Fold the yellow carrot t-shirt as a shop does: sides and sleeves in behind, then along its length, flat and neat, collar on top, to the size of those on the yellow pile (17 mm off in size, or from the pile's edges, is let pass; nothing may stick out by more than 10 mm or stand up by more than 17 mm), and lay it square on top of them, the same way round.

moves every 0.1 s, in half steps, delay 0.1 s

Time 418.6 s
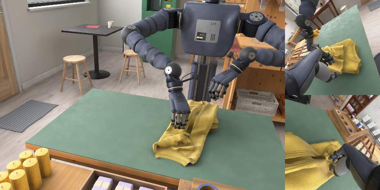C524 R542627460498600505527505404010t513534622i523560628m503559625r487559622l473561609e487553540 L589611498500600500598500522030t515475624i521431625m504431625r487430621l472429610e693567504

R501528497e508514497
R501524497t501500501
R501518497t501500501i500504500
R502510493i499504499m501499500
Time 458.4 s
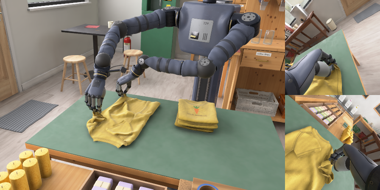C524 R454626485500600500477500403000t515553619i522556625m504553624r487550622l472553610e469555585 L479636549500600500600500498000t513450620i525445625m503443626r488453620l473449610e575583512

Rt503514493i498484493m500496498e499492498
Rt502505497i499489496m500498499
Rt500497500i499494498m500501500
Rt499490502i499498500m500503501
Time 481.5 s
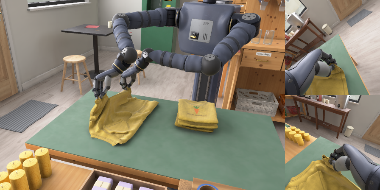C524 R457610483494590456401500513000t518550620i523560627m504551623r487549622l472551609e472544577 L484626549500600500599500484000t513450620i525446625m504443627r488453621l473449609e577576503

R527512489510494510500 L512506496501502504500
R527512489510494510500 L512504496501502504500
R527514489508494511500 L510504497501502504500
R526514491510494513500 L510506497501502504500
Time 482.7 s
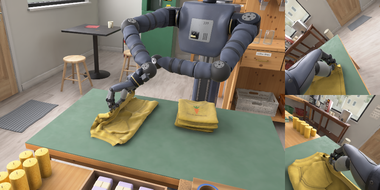C524 R473621478477594474403475497000t518550620i523560627m504551623r487549622l472551609e486548561 L491631547489599502597511480000t513450620i525446625m504443627r488453621l473449609e587582498

R521524492508494511500 L509510496502500506500
R520524490508492511500 L509510496502500509500
R520524493507492512500 L509508496502500509500
R520522493502494513500 L509508498502500509500
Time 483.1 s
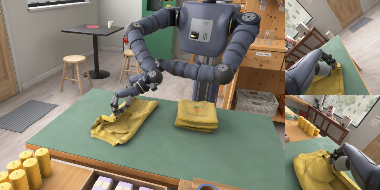C524 R477626476470593478406467490000t518550620i523560627m504551623r487549622l472551609e492553556 L492633546483599503597517481000t513450620i525446625m504443627r488453621l473449609e592585497

R518520491502494513500e523528490 L508510497502500509500
R515520494501494512500e518530494 L506508498502500509500
R510512497500494507500e511518494 L504506499
Re502506499
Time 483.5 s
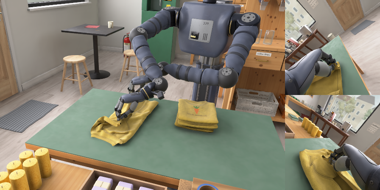C524 R480630474463590479410459485000t518550620i523560627m504551623r487549622l472551609e496558554 L494634546478597504596523481000t513450620i525446625m504443627r488453621l473449609e596588496

R500500500500500500500
L500500500
hold
hold
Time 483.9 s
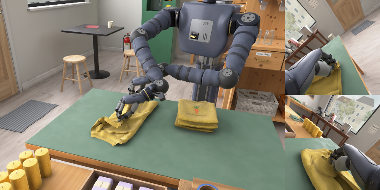C524 R481631474461590478411458484000t518550620i523560627m504551623r487549622l472551609e497559554 L494635546477597505595524481000t513450620i525446625m504443627r488453621l473449609e597589496

hold
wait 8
R500508500501500502500 L508504497502500506500
R500514500504502505500 L515508494502500513500
R502516499504502505500 L518508494502500516500
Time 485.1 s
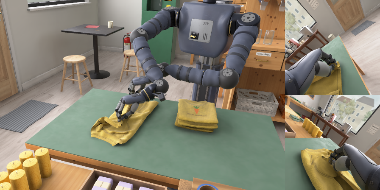C524 R481631474461590479411458484000t518550620i523560627m504551623r487549622l472551609e497559554 L494635546476597505595524481000t513450620i525446625m504443627r488453621l473449609e598589496

R502512499502502506500 L516506495505500516500
R498510501502502506500e513522498 L512504496504500515500
R498508501504502505500e510524503 L509504498502500513500i494518492r500502499
Rt500514492i497481492m500497498r500502500l500502500e505518504 L504502499502500509500t504486493i495514494m500510495r500499500l500498500
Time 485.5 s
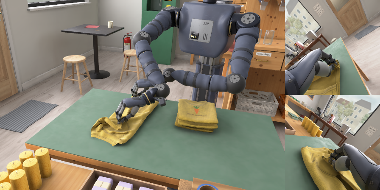C524 R481635474457588482413454484000t518550620i523560627m504551623r487549622l472551609e501563553 L497636544464593507591537482000t513450620i525446625m504443627r488453621l473449609e607595497

R497500500t498498501i498491497m500503501r500507500l500506500 L499500498t502502501i494505498m500503497r499492501l499493500
R494498499t497486504i498499499m500507502r500508500l500509500 L496500501t501514504i495496500m500499498r500493500l500491500
R494498499t497484504m500508502r500508500 L494500502t503516505i498496500r500491500l500492500
R494498499t497481503i499502498m500509501r500507500l500507500 L494498502t504519504i497493500m500497499r500491500l500494500
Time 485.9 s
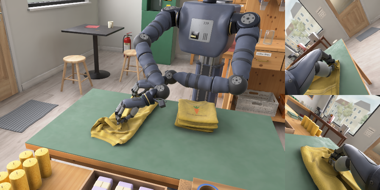C524 R480635474456588483413453484000t518549621i522560627m504553624r487554621l472555609e501565553 L497636544460591508590540482000t512451620i523445625m504442626r488448621l472445609e609597498

R494496499t499491501i500503499m500504500r500504500l500504500 L494496502t502510501i498494500l500495500
R494496499t500495500i500505500m500504500r500505500l500505500 L494496502t500505500i499495500m500495500r500494501l500494500
R494496499t500498500i500505501m500503500r500505500l500505500 L494498502i501497500m500496500r500496500
Rt500497500i500505501m500504500r500505500l501505500 L496498501t499502500i501496500m500496500r500496500l500495500
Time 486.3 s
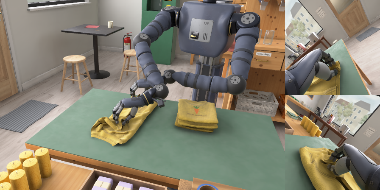C524 R479634474456588483413453484016t515530625i521561625m504562625r487561621l472564609e501565554 L496636545460591508590540482017t516470624i520438625m504439625r488438621l472437609e607596498

R499496498t500497500i500504500m500504500r500504500 L497496500t500503500i500496500m500496500r500496500l500496500
R504492499l500502500 L502492499t500503500
R510488503t500498500i500502500m500502500r500502500l500502500 L507490500t500503500i500498500m500497500r500498500l500498500
R511486504 L513486498
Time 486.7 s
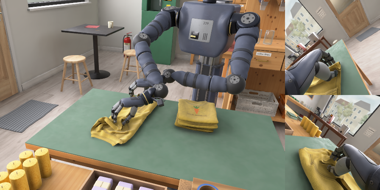C524 R478634474456588483413453484024t515527624i521567625m504567625r487567621l473569609e500564554 L495635545460591508590540482024t515472624i521433625m504434625r488433621l472431609e607596498

R510484503500498500500m500501500 L513482498r500499500
R504478502504486495500 L512478496498496494500
R498470501504472489500 L510472497499492488500e489482486
R491464504505468486500 L510466500498490487500
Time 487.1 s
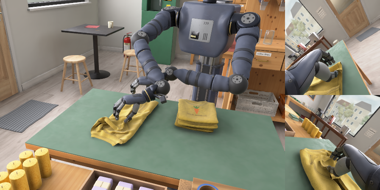C524 R481630474458589482413455480027t514526624i521568625m504568625r487569621l473570609e497561555 L498631544462592507591539483028t515475624i521432625m504431625r488431621l472429609e608595496

R489462506505466484500 L512464499498490487500
R490464503505466484500 L515464496498492487500
R490468503506466485500i500499500m500499500r500499500 L516466495499492486500
R484476502507466490500 L520470493499486488500
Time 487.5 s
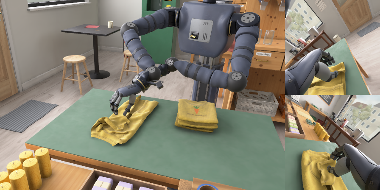C524 R479623475471593477416464459027t514526624i521568625m504568625r487569621l473570609e483552564 L501625543469595504594531489028t515475624i521432625m504431625r488431621l472429609e605591493

R477484503505464494500t501501500r500499500l500499500e465468539 L524476492500480493500
R469486506505464494500i500499500m500499500r500499500 L532480489501478494500
R462486506506466495500r500499500l500498500 L536480485501480494500
R454488505506466495500t500505499i500497500m500498500r500499500 L541482481499480496500
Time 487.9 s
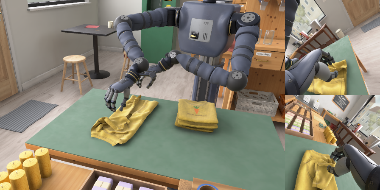C524 R476619475484596476428472437026t515526624i521567625m504567625r487568621l473570609e475545573 L506619542476597501597524500028t515475624i521432625m504431625r488431621l472429609e606590493

R444490502506466495500t500502500i500498500r500498500l500498500 L544482479499478496500e520502490
R436492505506464495500t500505499i500497499 L549484478501478494500e523500487
R436492505505466494500t500500501i500499500m500499500 L551486474501480494500
R445492504504474495500t500502500i500498500r500499500l500499500 L544490479499484496500
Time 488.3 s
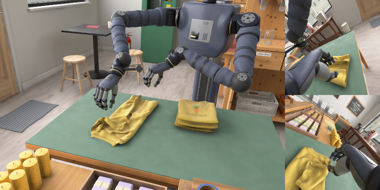C524 R464616476495597478448479417020t515530624i521564625m504565625r487566621l473568609e470541580 L517614537480598497596520518028t515475624i521432625m504431625r488431621l472429609e611591491

R458496501503480498500t500507498i500496499m500497499 L534496485500488497500
R464498499502484499500t500499500i500501500m500499500e504496495 L528498487500490497500
R463498501502484499500e495520506 L528496487500492497500
R472498503502488499500e493524508 L521496492499494498500
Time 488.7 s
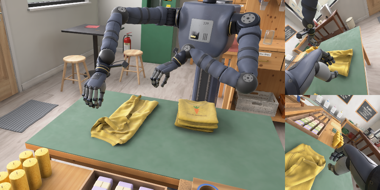C524 R454615477501598480462482409013t515534623i521561625m504563625r487565621l473567609e471536579 L525613533482598495594518528028t515475624i521432625m504431625r488431621l472429609e616591490

Re498510504
hold
R502500499
hold
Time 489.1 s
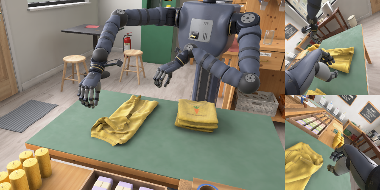C524 R450615477502598481467483407019t515530624i521564625m504564625r487565621l473567609e470539581 L528613531483598494594518530028t515475624i521432625m504431625r488431621l472429609e618591490

hold
B500500502
L500500500 B499500506
B498500513
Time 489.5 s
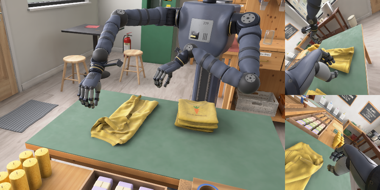C524 R450615477502598481467483407019t515530624i521564625m504564625r487565621l473567609e470539580 L528613531483598494594518530028t515475624i521432625m504431625r488431621l472429609e618591490

B497500521
B496500528
L502500499 B495500533
R502500499 B495500539
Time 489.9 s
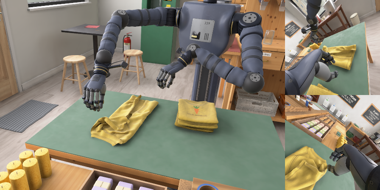C524 R457615471503598481472483406019t515530624i521564625m504564625r487565621l473567609e472539574 L531613529484598494592518534028t515475624i521432625m504431625r488431621l472429609e625591492

R502498499 B494500545
L502500499 B493500551
R502498499 B492500556
B491499561
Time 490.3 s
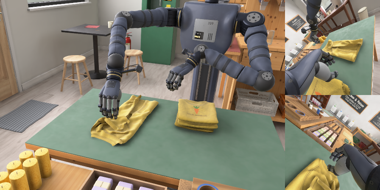C524 R475615456506598482483483403019t515530624i521564625m504564625r487565621l473567609e478539560 L542613523485598492587518545028t515475624i521432625m504431625r488431621l472429609e641591499

R502500499 B491499566
B491499569
R502500499 B490499572
B489499576
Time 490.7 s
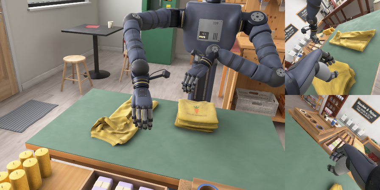C524 R512615437509598483505483402019t515530624i521564625m504564625r487565621l473567609e491540540 L562613517487598489575518563028t515475624i521432625m504431625r488431621l472429609e662591512

L502498502 B489499579
L502498502500498500500 B488499581
B488499582
B488499584
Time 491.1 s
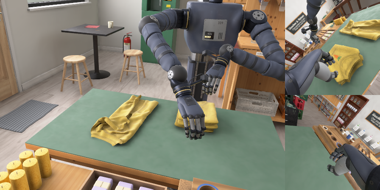C524 R555615425513598486528483406019t515530624i521564625m504564625r487565621l473567609e510540521 L586613515490598486558518580028t515475624i521432625m504431625r488431621l472429609e683591534

B489499585
B488499585
B488499584
B488499583
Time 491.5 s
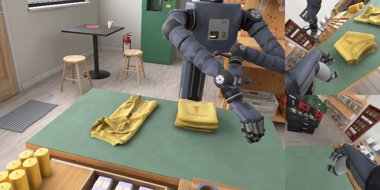C524 R604615425516598490551483416019t515530624i521564625m504564625r487565621l473567609e536540505 L611613519494598484536517592028t515475624i521432625m504431625r488431621l472429609e699591563

R499498502 B489499581
B489499579
B489499577
B490499574
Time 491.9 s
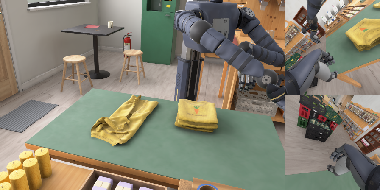C524 R649615436518598494570483431019t515530624i521564625m504564625r487565621l473567609e564539498 L633613529498598483512518598028t515475624i521432625m504431625r488431621l472429609e708591593

B491499570
B491499566
R498500499 B491499562
B492499557
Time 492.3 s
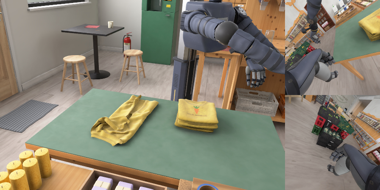C524 R686615455519598498583483448019t515530624i521564625m504564625r487565621l473567609e589539496 L649613542502598483491518598028t515475624i521432625m504431625r488431621l472429609e709591621

B493499552
R499500499 L499500499 B493499546
B494499540
B495499534
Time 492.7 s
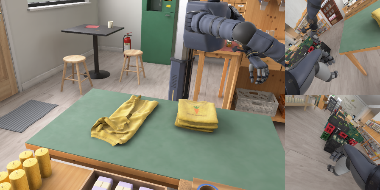C524 R710615473519598501591483462019t515530624i521564625m504564625r487565621l473567609e607539499 L660613554505598483475518595028t515475624i521432625m504431625r488431621l472429609e706591641

B497499529
R499500498 L499500498500502500500 B497499522
B498499516
R496500498 B499499509
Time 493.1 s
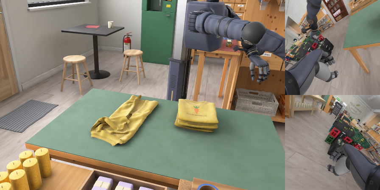C524 R721615484519598503594483469019t515530624i521564625m504564625r487565621l473567609e617540502 L664613560506598483467518593028t515475624i521432625m504431625r488431621l472429609e703591652

B498499503
B490499501
B478499500
B466500496
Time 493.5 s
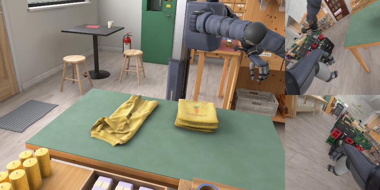C524 R723615488519598503594483472019t515530624i521564625m504564625r487565621l473567609e618540503 L665613562506598484466517592028t515475624i521432625m504431625r488431621l472429609e701591656

B455500493
B446500495
L496498501 B440500496
B437501496
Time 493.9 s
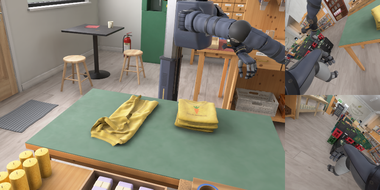C524 R710615498519598503595483472019t515530624i521564625m504564625r487565621l473567609e603540513 L652613572506598484465517592028t515475624i521432625m504431625r488431621l472429609e686591666

B437501497
B439501498
B445501499
B453501499
